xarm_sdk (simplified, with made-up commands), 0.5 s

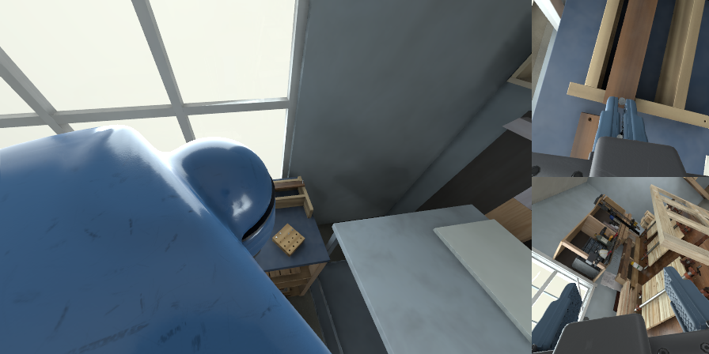R 169 -760 1670, -9 -100 -1, -72 7 -69, 94. L 335 710 991, 48 -14 -86, -28 -96 0, 7. Base. Head 62 46. Camera 68 71 1762, 33 61 -72, 88 -47 0
right.set_servo_cartesian([168.5, -760.4, 1669.9, -90.7, -46.5, 175.6])
right.set_gripper_position(850)
left.set_servo_cartesian([335.1, 710.4, 991.2, 179.7, -30.4, -16.1])
left.set_gripper_position(66)
base.move(0.0, 0.0, 0.0)
head.move(61.7, 46.0)

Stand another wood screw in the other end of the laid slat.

right.set_servo_cartesian([168.7, -760.4, 1669.8, -90.7, -46.5, 175.6])
left.set_servo_cartesian([335.6, 710.5, 982.7, 179.8, -30.3, -16.1])
left.set_gripper_position(73)
